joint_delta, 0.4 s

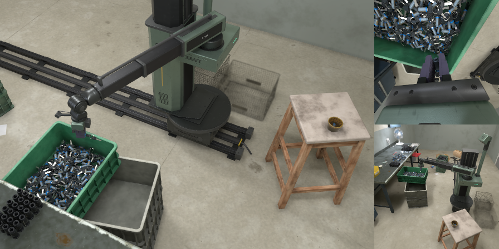R joints 109 226 226 0 -82 -135, -241 -829 705, -5 -13 -99, -44 89 -10, 13. Torso joints 417. Camera 703 -1642 2090, -28 59 -75, 90 44 1

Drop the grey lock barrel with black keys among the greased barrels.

R505507507500499502487
